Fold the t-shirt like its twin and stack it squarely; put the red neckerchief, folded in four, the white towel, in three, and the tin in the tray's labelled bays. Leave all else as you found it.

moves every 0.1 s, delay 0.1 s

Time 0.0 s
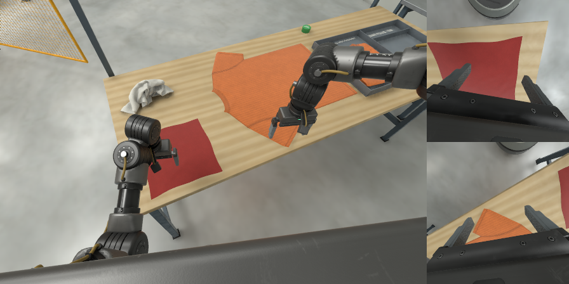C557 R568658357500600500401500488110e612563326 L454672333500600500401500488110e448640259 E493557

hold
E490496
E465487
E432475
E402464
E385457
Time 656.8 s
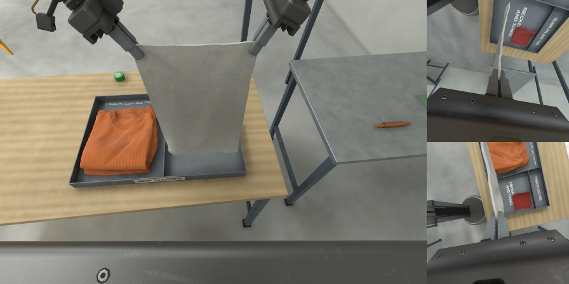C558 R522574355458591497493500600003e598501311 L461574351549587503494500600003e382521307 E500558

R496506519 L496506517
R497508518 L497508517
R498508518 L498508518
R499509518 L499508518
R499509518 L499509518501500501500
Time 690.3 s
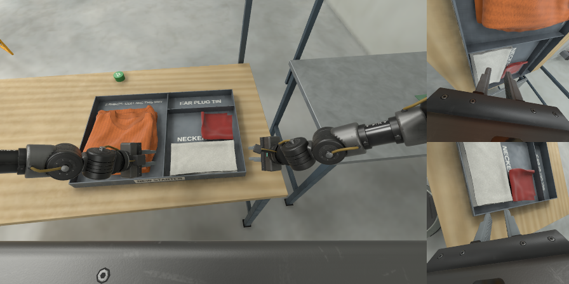C558 R537672343454578542494450587028e620576311 L446672339541577548502447584037e366582290 E500558

R511479491494501499500e517488491 L488483508500508513504
R511477491493501499500 L488481508500509514500
R511476492492501500500 L488481509501509515504
R510476492493501500500 L487482510501509515500e507473518
R511477492493500500500 L487482509500509515505e509475518
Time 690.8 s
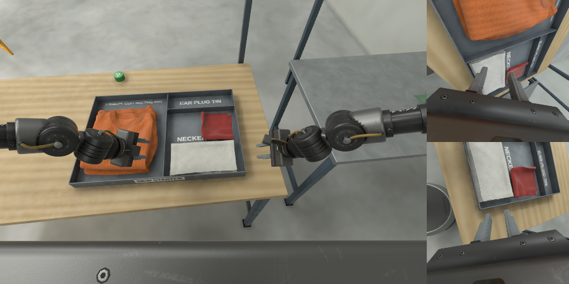C558 R543660339456583534496461592028e627566308 L440663344528585544528449581045e367570297 E500558

R511477491493500500500 L487482509500509515500e509477516
R511477491493501499500 L487481509500509515504
R511477491493501499500 L487481509501509515500
R511477492492501500500 L487481509501509515504
R510477491492501500500 L487481509500509515500
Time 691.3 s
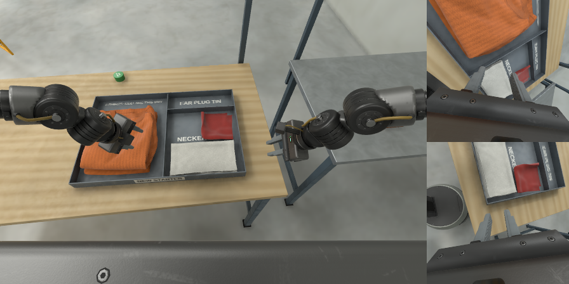C558 R549647334456587522497474596028e632554305 L432652349511590542556460573058e372559304 E500558

R510477492493500500500 L487481510500508515504
R511476491493500499500 L487481510501508515500
R511477491493501499500 L487480509501509515505
R510477491493501500500 L486480509501509515500
R510476491493501500500e506479491 L487480509501509515504e515478510
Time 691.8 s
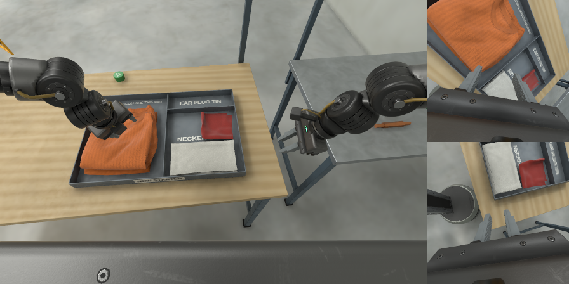C558 R555635329457590512498486599028e636544301 L425642354493590543575476562067e378549310 E500558

R511476492493501500500 L487480510500508515500
R511477491493500500500 L487480510500508514503
R510479492493500500500 L489482509501508513500
R508482493495500499500 L490485507501507511500
R505487495496500499500 L492489505500505509500
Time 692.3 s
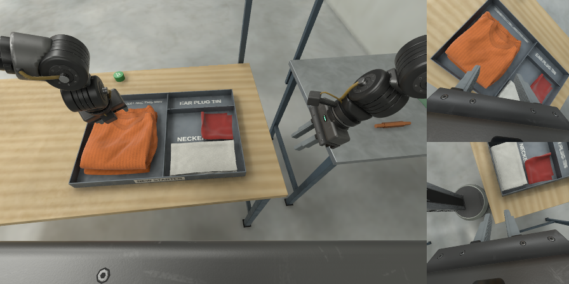C558 R560623325457590502499497600028e639536296 L419633358479586546587495550074e384540314 E500558

R503491497497500500500 L494492504500503506500
R502495499 L497496503
hold
hold
hold
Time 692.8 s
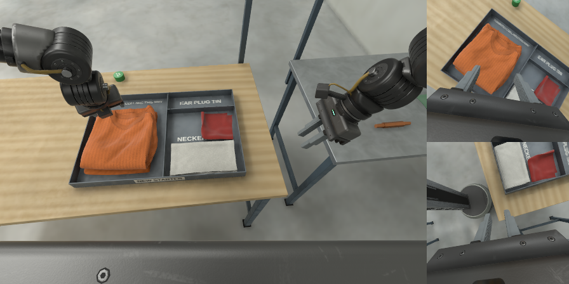C558 R561621324457590500499500600028e640534294 L417630360475585546588500547074e385538314 E500558

L500500499 B501500503
B503500511
B507500522
L498501501 B511500533
R497500502 L497502501500500500500 B514501544
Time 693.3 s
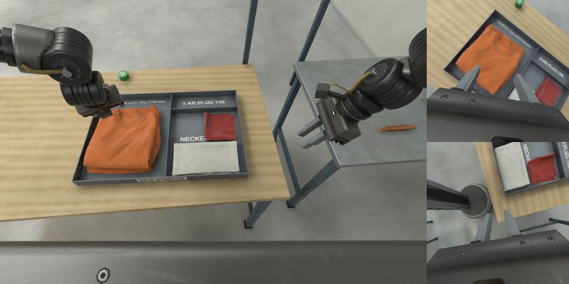C558 R561621324457590500499500600028e638535298 L417630360475585547588500547074e383538314 E500558

B516501554
B519501562
B521501567
R499500500 B523502572
L499500500 B524502575
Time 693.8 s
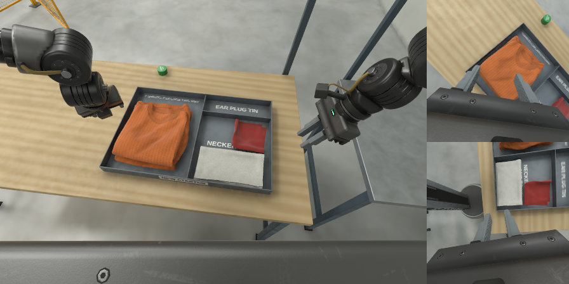C558 R561621324457590500499500600028e640534295 L417630359475585547588500547074e385538315 E500558

B524502576
B524502576
B524502574
B523502571
B520501564
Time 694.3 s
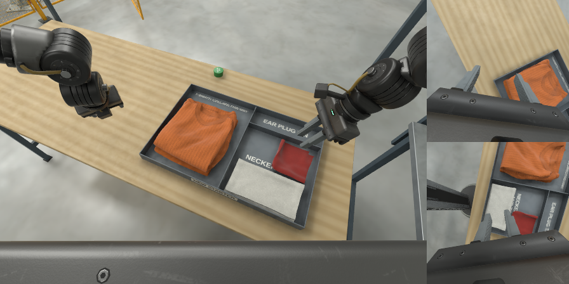C558 R561621324457591500499500600028e638534299 L417631359475585546588500547074e382538312 E500558

B518501556
B516501550
B512501541
R501499499 L501499499 B509501529
B506501518
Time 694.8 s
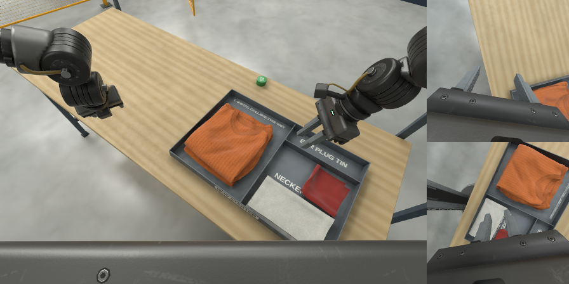C558 R561621324458591500499500600028e639534296 L417631359475585546588500547074e384538313 E500558

R502500498 L502499499
R503500498 L503499500 B501500496
B503500486
B505500476
R501501501 L501500501 B508500467
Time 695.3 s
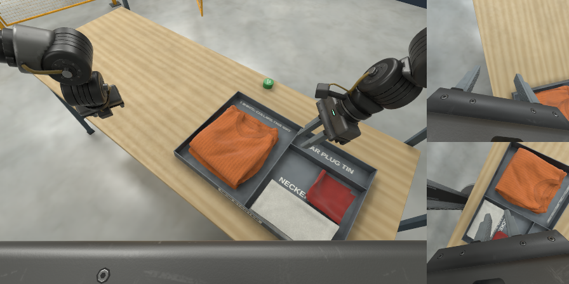C558 R561621324458591500499500600028e641534294 L417630360475585547588500547074e386539317 E500558

L501501502 B510500457
L502500502 B512500449
R502500499500501500500 B513500442
B515500436
L502499499500501501500 B517499430
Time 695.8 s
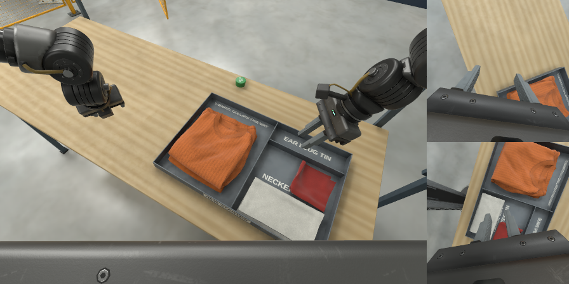C558 R562621323458591500500500600028e643535291 L418631360475585547588500547074e388538318 E500558

B518499424
B518499421
B519499419
B520499417
B520499416
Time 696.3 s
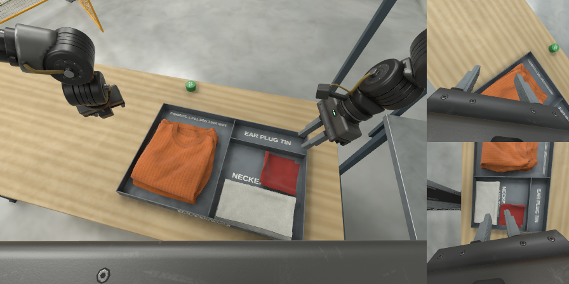C558 R561621324458591500500500600028e643535290 L418631360475585547589500546074e389538320 E500558

L501500500 B519499418
B519499420
B518499424
B517499427
B516499433
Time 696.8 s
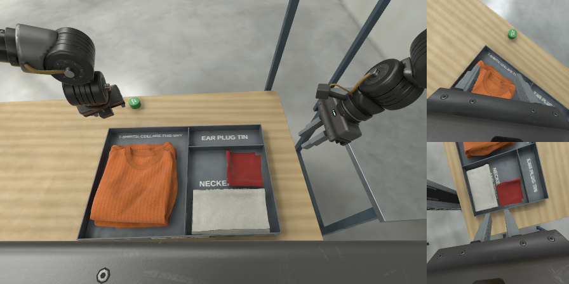C558 R561621323458591500500500600028e642535291 L418631360475585547589501546074e389538319 E500558

B514499439
L499499499 B512499447
B511499456
B509499464
R498500500 L498500499 B506500474
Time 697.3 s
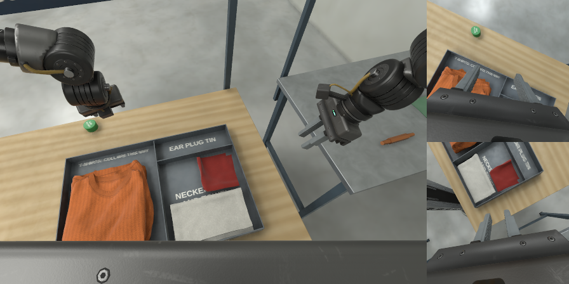C558 R561621324457591500500500600028e641535292 L418630360475585547589501546074e387538317 E500558

B504500484
R498499500 L498500498
hold
L499500499500499499500
hold
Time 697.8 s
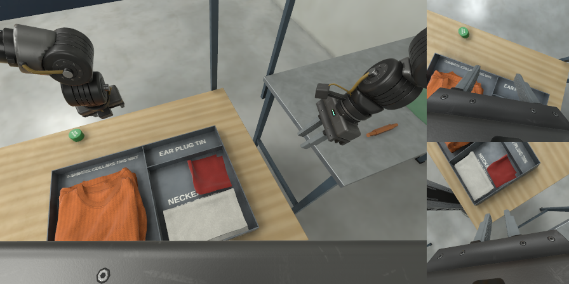C558 R561621324458591500500500600028e640535294 L417631360475585547589501547074e385538315 E500558

L500500500500500500500
hold
hold
hold
hold
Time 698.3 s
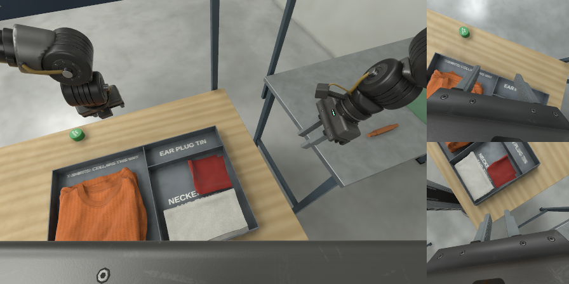C558 R561621324458591500500500600028e640534294 L417631360475585547588500547074e385539315 E500558

R500501500 L500501500
R500506500e500506500 L500506500e500506500
R500513500e500513500 L500513500e500513500
R500520500e500520500 L500520500e500520500
R500525500e500524501 L500525500e500524500
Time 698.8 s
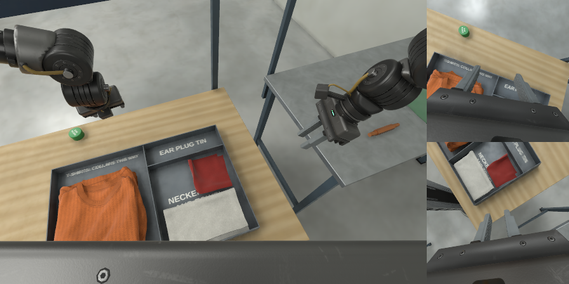C558 R561621324458591500500500600028e640535295 L417631360475585547588500547074e385539315 E500558

R500525500e500524501 L500526500e500525501
R500521500e500520500 L500521500e500521500
R500520500e500520500 L500520500e500520500
R500520499e500520500 L500519499e500520500
R500519500e500520500 L500519499e500519500
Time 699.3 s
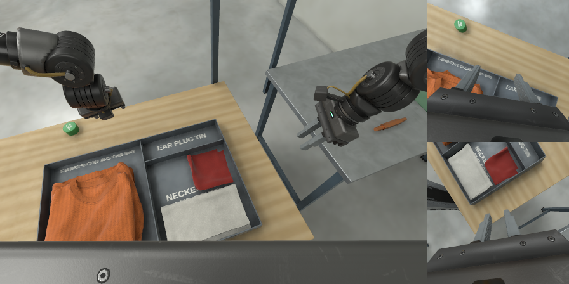C558 R561623324458591500500500600028e640536295 L417633360475585546588500547074e385540315 E500558

R500520500e500520500 L500519500e500519500
R500520500e500520500 L500520500e500520500
R500518500e500519500 L500519500e500519500
R500517500e500518500 L500518500e500518500
R500517499e500517500 L500517500e500517500
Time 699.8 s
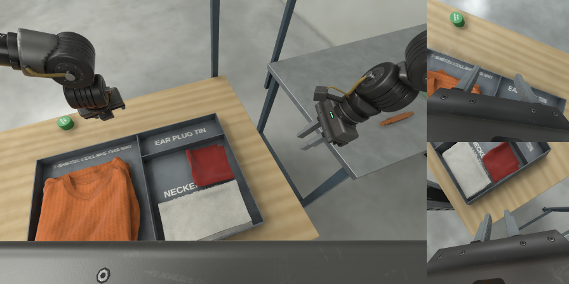C558 R561623324458591500500500600028e640537295 L417633360475585546588500547074e385541315 E500558

R500517499e500516500 L500516500e500516500
R500513500e500515499 L500513500e500514499
R500507500e500510498 L500507500e499510499
Le499505499
hold
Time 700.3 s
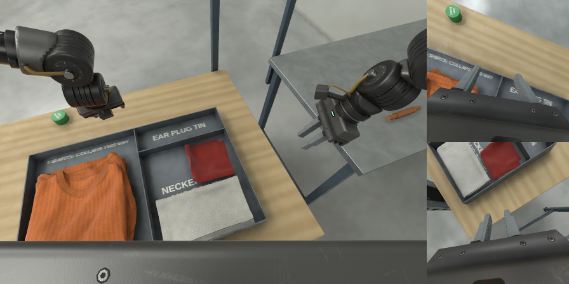C558 R561621324458591500500500600028e640534294 L417630360475585547588500547074e385539314 E500558

hold
hold
hold
L494502501
L487503502
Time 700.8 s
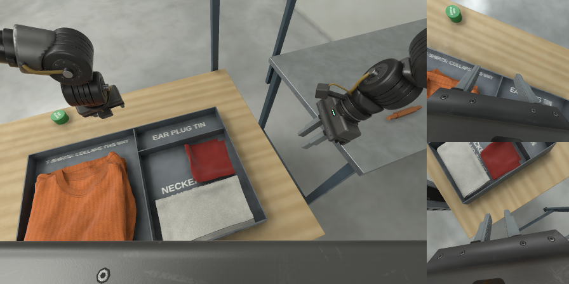C558 R561621324458591500500500600028e640534294 L416631360475585546588500547074e384539314 E500558

L478505504500499500500
L471507506500499500503
L464508507
L459509508500498500500e474505478
L457509509
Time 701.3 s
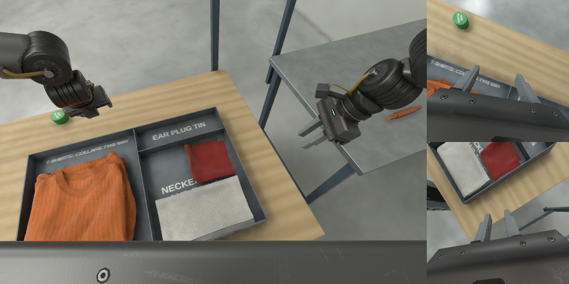C558 R561621324458591500500500600028e640535294 L401635363474585546587501549077e373543306 E500558

L456509509501498500500
L457510508
L457510509500499500500
L457510510500499500500e484513482
L457510509501498500500e485514484
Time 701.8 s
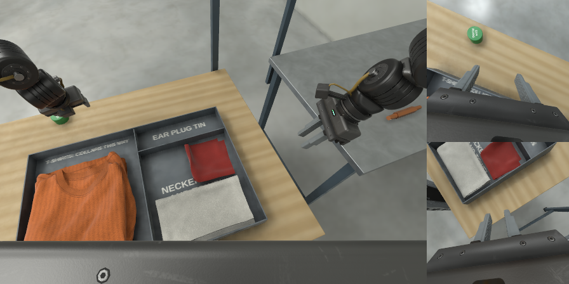C558 R561621324458591500500500600028e640535294 L378640368473585545586500551077e363548296 E500558

L457512508
L459514509500499500500
L463517509500499500500
L465521509
L471522509
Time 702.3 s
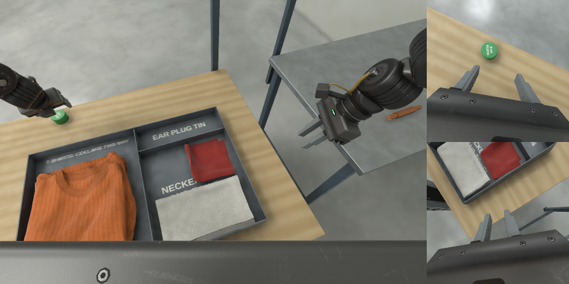C558 R561621324458591500500500600028e640534294 L357648373472585544585501553077e361554292 E500558

L477521508
L484517506
L489512504
L495506501
L498502500
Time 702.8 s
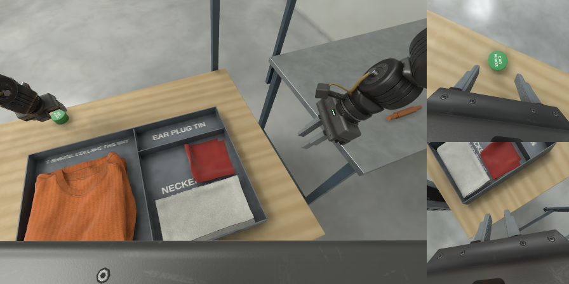C558 R561621324458591500500500600028e640534294 L349656375472585545585500553077e363560294 E500558

hold
hold
hold
L500502502
L498505503
L497509505
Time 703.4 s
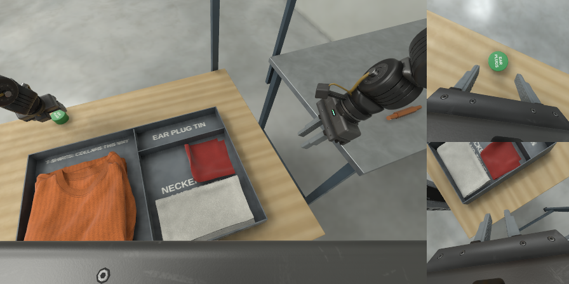C558 R561621324458591500500500600028e640534294 L348657376472585545585501553077e363561295 E500558

L495512507
L494514509
L493516510501500500497
L494517511
L494517510
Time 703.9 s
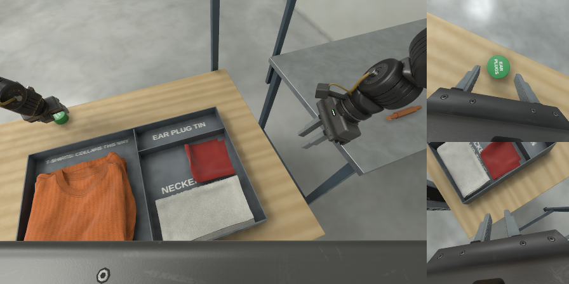C558 R561621324458591500500500600028e640534294 L345665381472585545585500553074e369568300 E500558

L494516508
L495514507
L496510505
L498507504
hold
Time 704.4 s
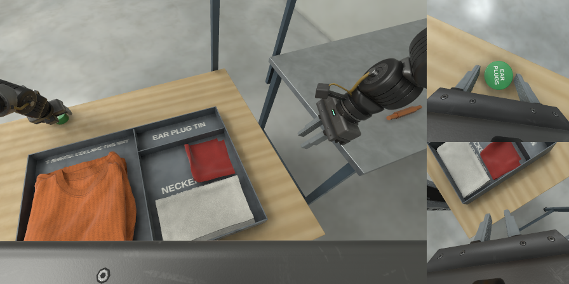C558 R561621324458591500500500600028e640534294 L343671384472585545585500553074e375575303 E500558

hold
hold
hold
L499500501500499500495
L498500501
hold
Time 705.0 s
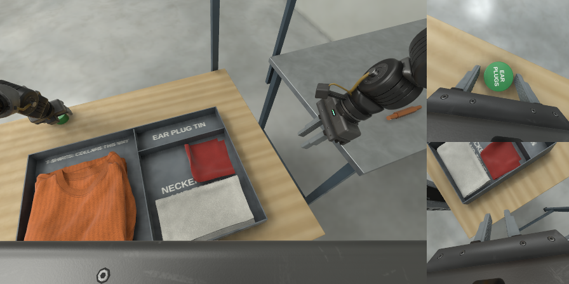C558 R561621324458591500500500600028e640534294 L342672385472585545584500553069e376576304 E500558

L500500500499500500495
hold
L500500500500500500495
hold
L500500500500500500495
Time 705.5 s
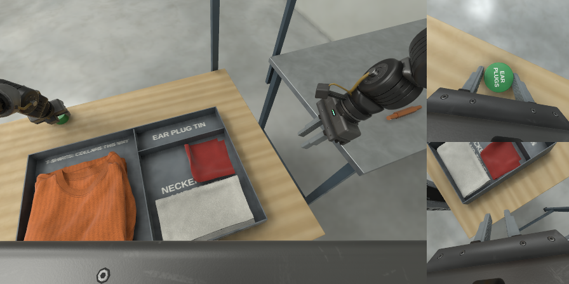C558 R561621324458591500500500600028e640534294 L342672385472585545584500554059e376576304 E500558

hold
L500500500500500500495
hold
L500500500500500500495
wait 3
L501494499
L503487498
L505478498500501499500
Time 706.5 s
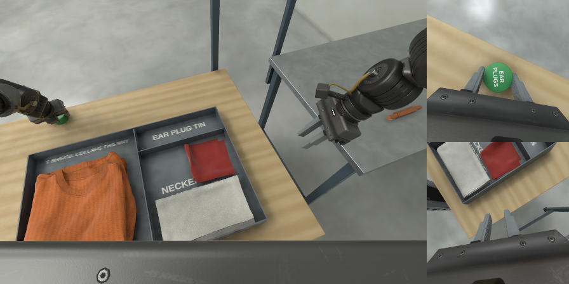C558 R561621324458591500500500600028e640534294 L343669384472585545585500553054e374574303 E500558

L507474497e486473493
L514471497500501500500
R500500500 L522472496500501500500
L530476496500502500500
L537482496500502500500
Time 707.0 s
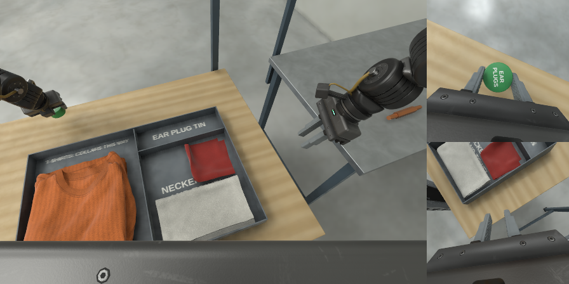C558 R561621324458591500500500600028e640534294 L352655383473585546586500551054e367560300 E500558

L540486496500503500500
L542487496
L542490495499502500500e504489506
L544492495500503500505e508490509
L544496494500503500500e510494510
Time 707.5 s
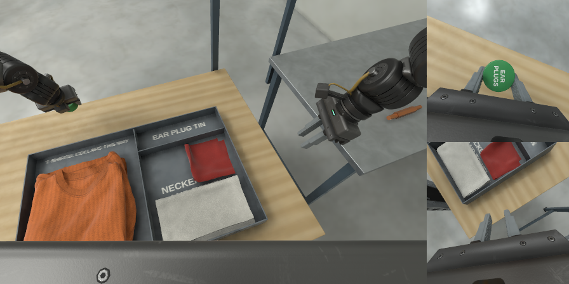C558 R561620324458591500500500600028e640534294 L374649380475585547588500547054e368554302 E500558

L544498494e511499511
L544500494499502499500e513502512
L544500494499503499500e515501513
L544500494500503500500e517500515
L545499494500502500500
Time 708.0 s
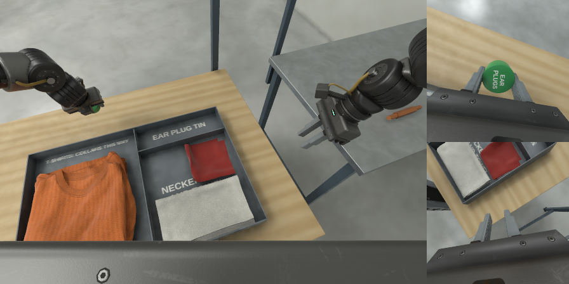C558 R561621324458591500500500600028e640534294 L397649377477585548590499544054e375554308 E500558

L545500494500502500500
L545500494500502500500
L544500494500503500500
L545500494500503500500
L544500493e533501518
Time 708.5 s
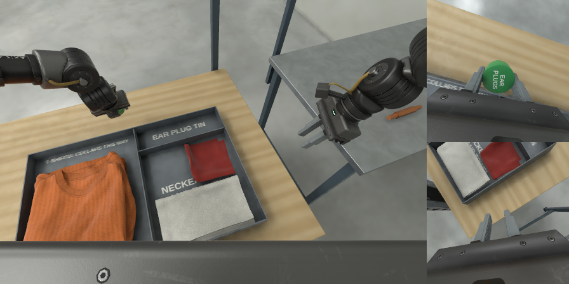C558 R561620324458591500500500600028e640534294 L420649374480585549592499540054e388556317 E500558

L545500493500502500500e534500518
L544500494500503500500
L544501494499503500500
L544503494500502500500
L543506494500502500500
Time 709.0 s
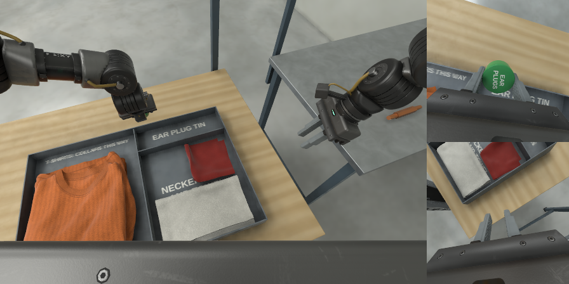C558 R561621324458591500500500600028e640534294 L443649371482585549593499536054e405558325 E500558

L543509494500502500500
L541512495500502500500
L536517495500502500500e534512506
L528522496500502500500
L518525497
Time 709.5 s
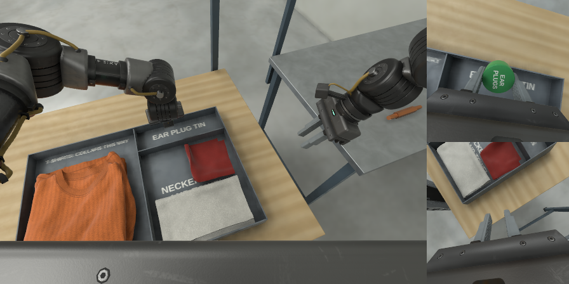C558 R561621324458591500500500600028e640534294 L463657368483585550595500532054e423564329 E500558

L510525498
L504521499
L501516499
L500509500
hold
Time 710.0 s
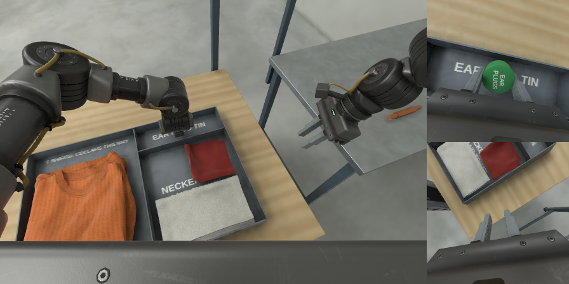C558 R561621324458591500500500600028e640534294 L466667368483585550595500532054e427572328 E500558

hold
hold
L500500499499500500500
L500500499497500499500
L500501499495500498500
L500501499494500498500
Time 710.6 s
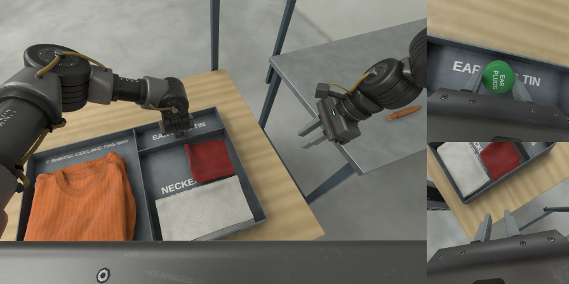C558 R561621324458591500500500600028e640534294 L466668368485588546595500532054e426571328 E500558

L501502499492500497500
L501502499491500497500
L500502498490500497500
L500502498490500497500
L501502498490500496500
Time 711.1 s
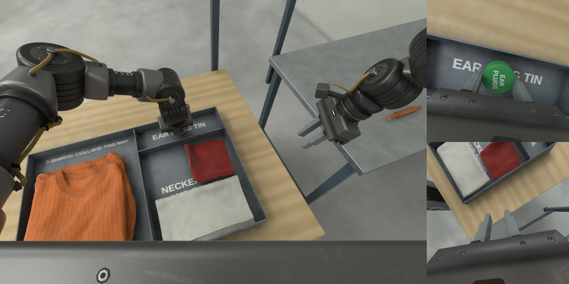C558 R561621324458591500500500600028e640534294 L466669367489594532595500532054e425571328 E500558

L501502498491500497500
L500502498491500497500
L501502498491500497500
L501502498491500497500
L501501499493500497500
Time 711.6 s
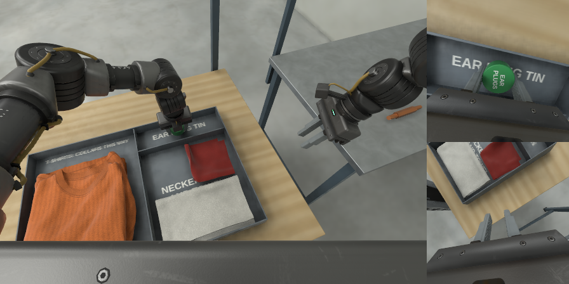C558 R561621324458591500500500600028e640534294 L467670366495599515595500532054e425571328 E500558

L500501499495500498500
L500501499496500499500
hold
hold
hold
